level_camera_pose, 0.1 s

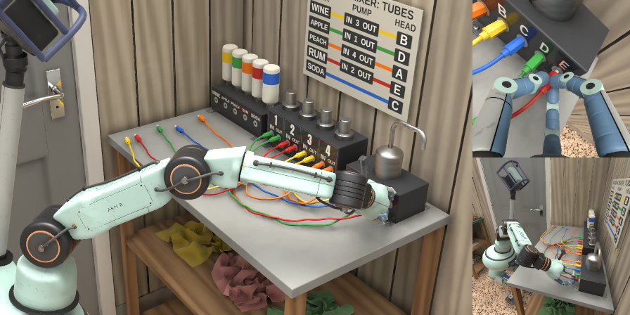R 374 918 1453, 48 56 67, 79 4 -61, 6, tips 0 -12 146, 5 3 143, -12 10 147. Base. Camera 975, 1 48 88, 100 -1 0
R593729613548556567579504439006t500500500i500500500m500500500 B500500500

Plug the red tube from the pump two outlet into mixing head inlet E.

R594730613545553572579513441000t500508496i498499499m511492494
